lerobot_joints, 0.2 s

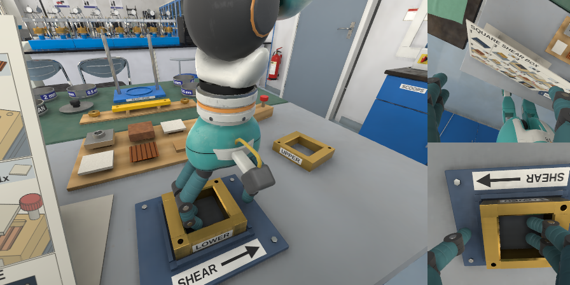R joints 80 68 -95 136 69 -68 22, 286 -201 33, 0 0 -100, 39 92 0, 71, tips 0 -45 146, 12 44 146, -12 43 146. L joints 113 56 -67 70 -74 114 -46, 504 206 425, 0 0 -100, 0 -100 0, 126, tips 0 75 145, 12 -74 147, -12 -74 147. Torso joints 483. Base. Head -46 33. Camera 170 -64 259, 58 -60 -54, -72 -70 0
{"right_j1.pos": 79.9, "right_j2.pos": 68.2, "right_j3.pos": -95.1, "right_j4.pos": 136.1, "right_j5.pos": 68.6, "right_j6.pos": -68.3, "right_j7.pos": 21.7, "right_grip.pos": 56, "right_thumb_x.pos": 0.0, "right_thumb_y.pos": -44.7, "right_thumb_z.pos": 145.5, "right_index_x.pos": 11.5, "right_index_y.pos": 43.9, "right_index_z.pos": 146.2, "right_middle_x.pos": -11.5, "right_middle_y.pos": 43.4, "right_middle_z.pos": 146.3, "left_j1.pos": 113.2, "left_j2.pos": 56.0, "left_j3.pos": -66.9, "left_j4.pos": 70.3, "left_j5.pos": -74.0, "left_j6.pos": 113.6, "left_j7.pos": -45.8, "left_grip.pos": 100, "left_thumb_x.pos": 0.0, "left_thumb_y.pos": 75.1, "left_thumb_z.pos": 145.4, "left_index_x.pos": 11.5, "left_index_y.pos": -74.0, "left_index_z.pos": 146.6, "left_middle_x.pos": -11.5, "left_middle_y.pos": -74.0, "left_middle_z.pos": 146.6, "t1.pos": 482.9, "forward.pos": 0.0, "left.pos": 0.0, "turn_left.pos": 0.0, "pan.pos": -45.9, "tilt.pos": 32.9}

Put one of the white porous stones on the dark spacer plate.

{"right_j1.pos": 81.4, "right_j2.pos": 69.1, "right_j3.pos": -94.2, "right_j4.pos": 137.2, "right_j5.pos": 70.9, "right_j6.pos": -69.4, "right_j7.pos": 21.6, "right_grip.pos": 57, "right_thumb_x.pos": 0.0, "right_thumb_y.pos": -44.9, "right_thumb_z.pos": 145.5, "right_index_x.pos": 11.5, "right_index_y.pos": 44.8, "right_index_z.pos": 146.3, "right_middle_x.pos": -11.5, "right_middle_y.pos": 44.4, "right_middle_z.pos": 146.4, "left_j1.pos": 113.3, "left_j2.pos": 56.1, "left_j3.pos": -66.9, "left_j4.pos": 70.4, "left_j5.pos": -74.0, "left_j6.pos": 113.6, "left_j7.pos": -45.8, "left_grip.pos": 100, "left_thumb_x.pos": 0.0, "left_thumb_y.pos": 75.1, "left_thumb_z.pos": 145.4, "left_index_x.pos": 11.5, "left_index_y.pos": -74.0, "left_index_z.pos": 146.6, "left_middle_x.pos": -11.5, "left_middle_y.pos": -74.0, "left_middle_z.pos": 146.6, "t1.pos": 482.8, "forward.pos": -0.2, "left.pos": -0.1, "turn_left.pos": 0.0, "pan.pos": -45.9, "tilt.pos": 32.9}
